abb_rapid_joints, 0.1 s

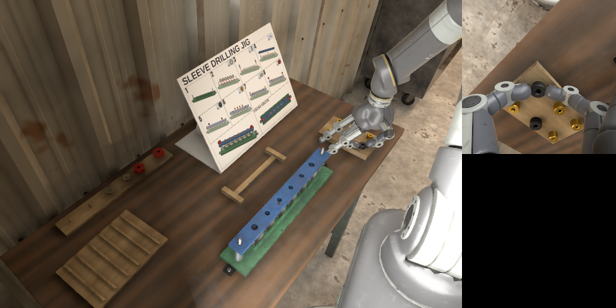R joints 86 44 18 107 -34 38 -96, 227 -498 23, 0 0 -100, 83 56 0, 20, tips 0 -24 157, 30 120 160, 0 19 159, -30 121 160. Torso joints 814. Base. Camera 217 410 816, 32 -62 -72, -88 -47 2
MoveAbsJ [86.3,44.1,18.3,106.9,-33.8,38.0,-96.0], vmax, fine, tool0;
g_MoveTo 19.7;
Set_thumb [0.0,-23.9,157.1];
Set_index [30.3,120.4,160.4];
Set_middle [0.0,19.0,159.0];
Set_ring [-30.3,120.6,160.3];
Set_torso [813.8];
Set_base [0.0,0.0,0.0];

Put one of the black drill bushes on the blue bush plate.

MoveAbsJ [86.8,42.7,19.0,107.2,-33.4,39.2,-96.8], vmax, fine, tool0;
g_MoveTo 4.7;
Set_thumb [0.0,-21.6,156.3];
Set_index [30.3,112.4,166.4];
Set_middle [0.0,15.0,157.2];
Set_ring [-30.3,112.6,166.3];
